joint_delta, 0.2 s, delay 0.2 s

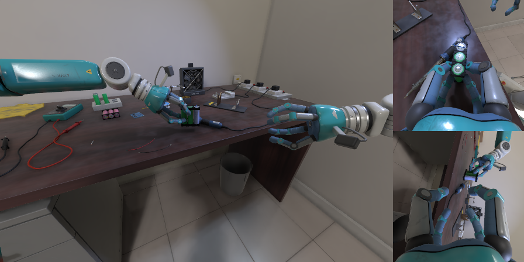R joints 50 11 -25 57 99 -72 -34, 524 37 827, -13 94 -31, 68 31 66, 51, tips 0 -32 123, 33 0 123, 0 32 124, -32 0 123. L joints 16 66 -24 109 -91 37 -75, 488 295 819, 53 -62 -58, -28 -77 57, 24, tips 0 19 123, 14 0 126, 0 -18 122, -19 0 122. Torso joints 374. Camera 155 47 991, 74 45 -49, 52 -86 0

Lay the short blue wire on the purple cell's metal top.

R500500500501500500500501t500500500i500500500m500500500r499500500 L405556556533367425697485t500490496i480500489m500512494r512500495
